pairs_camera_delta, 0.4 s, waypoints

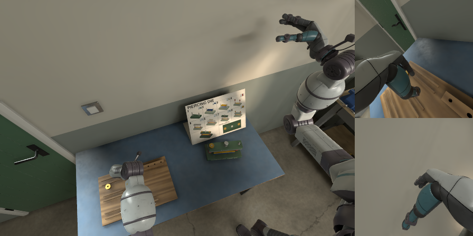R 425 -361 723, -91 -33 25, 41 -80 45, 119, tips 21 -14 152, 30 130 154, 6 130 155. L -316 339 1060, 3 55 84, 99 9 -10, 25, tips 21 -26 153, 22 -90 155, 9 -55 93. Base. Camera 1156, -3 -55 -83

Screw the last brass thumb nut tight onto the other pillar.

R: position x=+0 y=+0 z=+0 thumb thumb_x=+0 thumb_y=+0 thumb_z=+0 index index_x=+0 index_y=+0 index_z=+0 middle middle_x=+0 middle_y=+0 middle_z=+0 | L: position x=-112 y=+48 z=+6 rotation rx=-0.7 ry=-13.8 rz=-20.4 grip=-1 thumb thumb_x=+0 thumb_y=+0 thumb_z=+0 index index_x=-1 index_y=+1 index_z=+0 middle middle_x=+0 middle_y=+0 middle_z=+0 | base forward=+0 left=+0 turn_left=+0.0
